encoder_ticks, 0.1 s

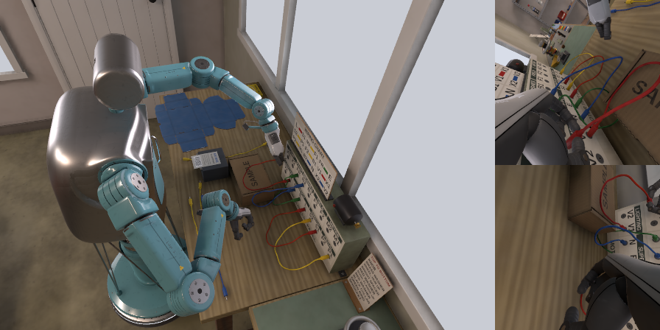R joints 40 55 -60 134 22 -84 18, 402 -242 822, 11 -48 -87, 76 61 -24, 13, tips 18 27 107, 17 67 108, 6 44 74. L joints 98 16 -105 68 112 -38 -52, 607 0 900, 28 1 -96, -3 100 0, 1, tips 15 -35 105, 18 -58 108, 7 -45 63. Torso joints 273. Base. Camera 216 -792 1800, 22 65 -73, 96 -28 3
2506,2674,1365,3578,2303,1091,2258,13,18,27,107,17,67,108,6,44,74,3164,2227,850,2818,3328,1614,1454,1,15,-35,105,18,-58,108,7,-45,63,273,0,0,2048

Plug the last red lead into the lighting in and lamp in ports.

2507,2674,1364,3577,2303,1090,2257,14,17,26,107,17,67,108,6,44,74,3158,2223,856,2804,3332,1608,1440,0,16,-40,103,19,-52,105,7,-45,62,273,0,0,2048
